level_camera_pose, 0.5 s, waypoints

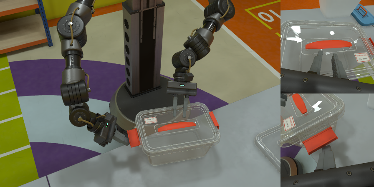R -49 957 684, 76 64 -10, -14 0 -99, 0. L 149 902 771, -9 63 -77, -99 0 11, 25. Camera 1049, 0 72 70, 100 0 0
R488739421576564490486500401000 L537726443491563423401500511025

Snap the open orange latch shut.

R488740421576564489486500401000 L537728443492564424401500511025
